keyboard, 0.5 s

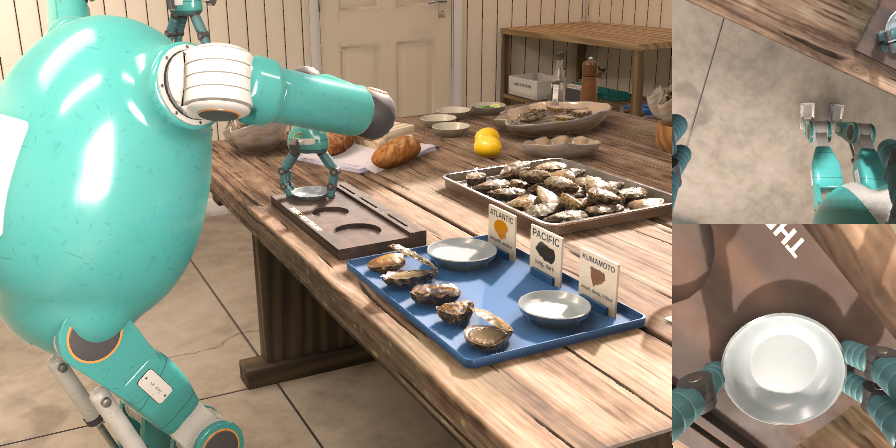R -75 491 1731, -1 100 0, -95 0 32, 75, tips 0 -47 146, 12 44 147, -12 45 147. L -327 201 1828, 0 100 0, 67 0 -74, 126, tips 0 75 145, 12 -74 147, -12 -74 147. Base. Camera 531, -1 31 95, 100 4 0

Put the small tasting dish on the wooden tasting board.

R> f1 z15 thumb 0 -15 0 index 0 14 0 middle 0 14 0
